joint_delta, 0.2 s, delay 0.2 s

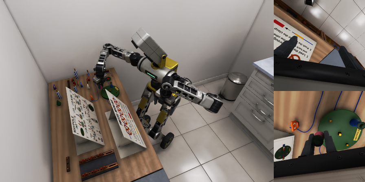R joints 79 84 -77 126 -97 93 126, 342 -363 110, 6 -11 -99, -100 -8 -5, 25. L joints 132 65 -93 120 125 -111 61, 299 260 314, 0 0 -100, 0 100 0, 110. Torso joints 339. Base. Camera 889 607 1147, -50 -49 -72, -69 72 -1

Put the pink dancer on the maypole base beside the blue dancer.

R451455454554390572690475
